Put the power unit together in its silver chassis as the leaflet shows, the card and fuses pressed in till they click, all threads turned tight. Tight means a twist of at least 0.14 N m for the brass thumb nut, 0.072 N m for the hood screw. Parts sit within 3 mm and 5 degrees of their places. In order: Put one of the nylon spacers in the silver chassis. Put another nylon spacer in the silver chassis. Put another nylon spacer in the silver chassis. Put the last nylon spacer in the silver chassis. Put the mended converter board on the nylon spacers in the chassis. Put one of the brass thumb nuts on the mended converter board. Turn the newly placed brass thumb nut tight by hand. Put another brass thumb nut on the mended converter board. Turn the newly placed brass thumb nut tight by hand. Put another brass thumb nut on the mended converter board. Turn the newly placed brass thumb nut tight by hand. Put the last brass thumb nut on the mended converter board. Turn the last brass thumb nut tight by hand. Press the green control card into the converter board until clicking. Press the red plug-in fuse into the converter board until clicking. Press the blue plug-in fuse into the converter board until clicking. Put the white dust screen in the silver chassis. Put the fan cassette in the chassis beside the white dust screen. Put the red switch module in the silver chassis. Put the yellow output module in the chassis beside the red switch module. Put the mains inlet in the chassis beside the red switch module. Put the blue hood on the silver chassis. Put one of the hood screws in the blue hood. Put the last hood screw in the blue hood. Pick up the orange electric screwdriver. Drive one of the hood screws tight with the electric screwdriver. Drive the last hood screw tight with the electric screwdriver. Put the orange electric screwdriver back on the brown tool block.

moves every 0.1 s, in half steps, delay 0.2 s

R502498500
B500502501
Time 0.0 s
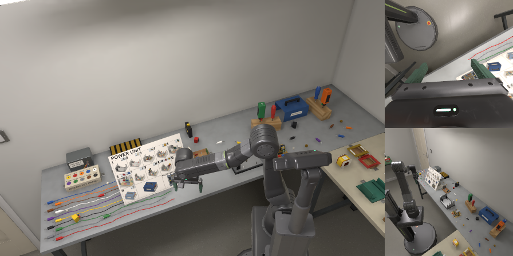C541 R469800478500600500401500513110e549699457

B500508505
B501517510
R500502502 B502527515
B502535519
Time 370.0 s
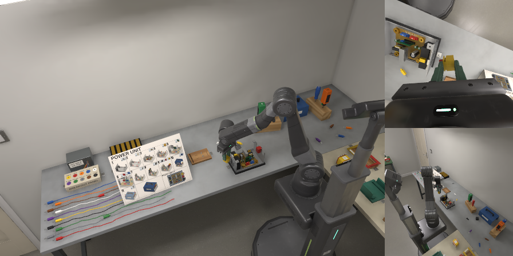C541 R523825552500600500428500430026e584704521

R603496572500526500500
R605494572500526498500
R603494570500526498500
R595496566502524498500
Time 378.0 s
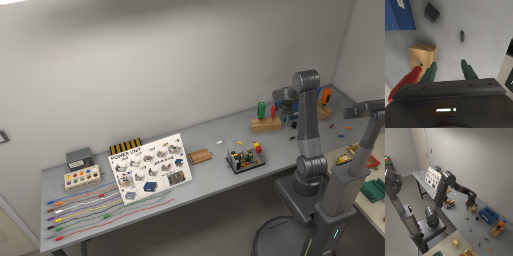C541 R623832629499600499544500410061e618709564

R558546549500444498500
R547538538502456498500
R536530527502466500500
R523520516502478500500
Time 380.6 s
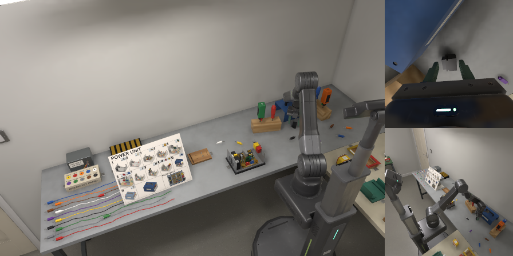C541 R645856648500600499592500460051e628727588

R498508498
hold
hold
hold
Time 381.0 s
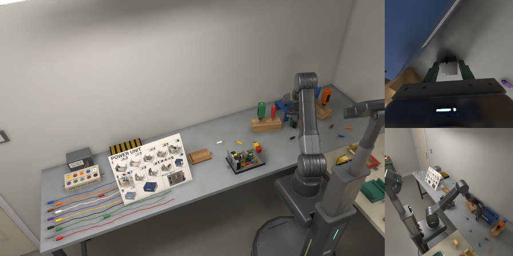C541 R645859647500600499592500460051e628729591

R500498498500498498460
R500498498500498498460
R498498498500500500460
R498498498500500500460
R500498498500500500490
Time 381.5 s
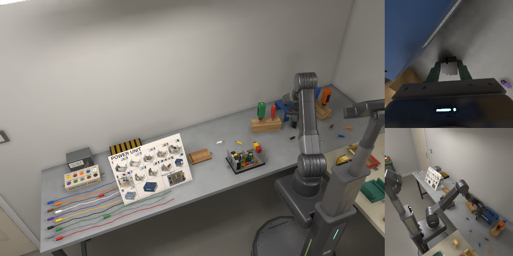C541 R645859648500600499592499461035e628729591

R500498498500500500490
R500498498500500500490
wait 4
R498488498
R498474498
R498450498
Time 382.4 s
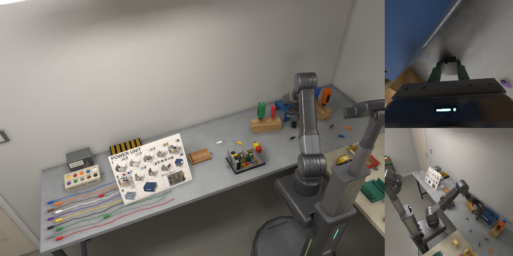C541 R645859648500600499592499461035e628729591

R498434496500502500500
R491432489500508500500
R482444477500518500500
R465462457500536500500
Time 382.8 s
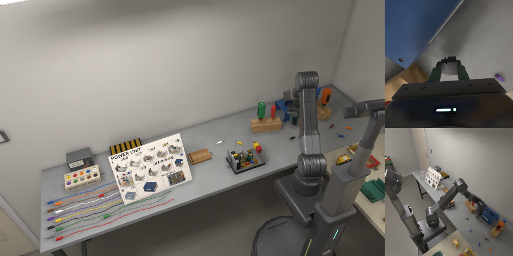C541 R645852648500600499592499461035e628724586

R449476440500552500500
R432480422500568500500
R421478410500578500500
R413478401500586500500
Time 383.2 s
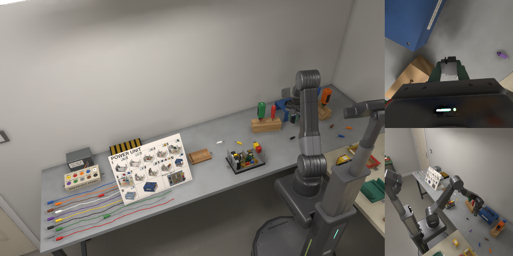C541 R638841639500600500579500439035e624716576

R412478399500590500500
R412476399500590500500
R412476399498590502500
R412478397498590502500
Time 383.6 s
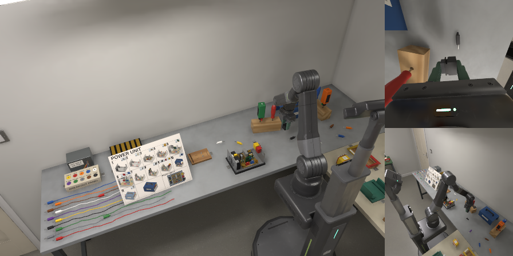C541 R620837620500600500530500405035e616707560

R412478397500592502500
R414478399500590502500
R415478403498586502500
R422480414498578502500
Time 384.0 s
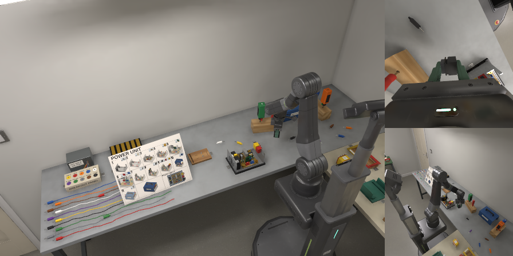C541 R601832598500600500465500407035e611700542

R432484422498570502500
R443488435498560502500
R452496446500548500500
R465512463500534500500
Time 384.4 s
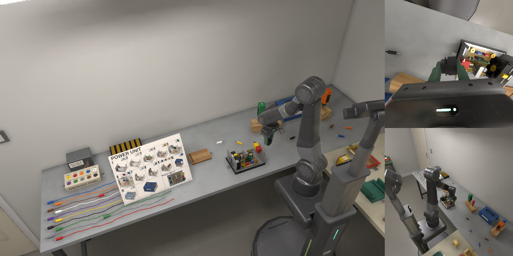C541 R585828579500600500419500441035e611697528

R478526478498522502500
R491528491
R498522498500504500500
hold
